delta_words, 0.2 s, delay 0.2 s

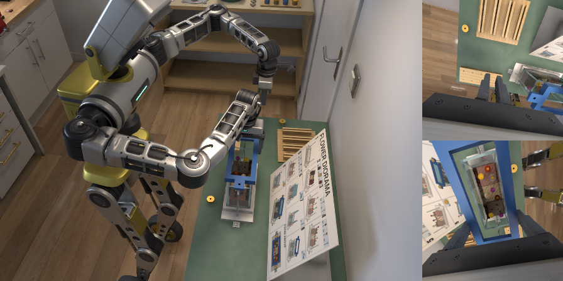R 91 875 838, -1 100 0, -99 -1 16, 96. L 175 833 1045, 0 100 0, -15 0 -99, 13. Base. Camera 1065, -2 71 71, 100 2 0

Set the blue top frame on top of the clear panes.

R down 12 away 2 tipaway 0 close 17 L right 0 B500500500
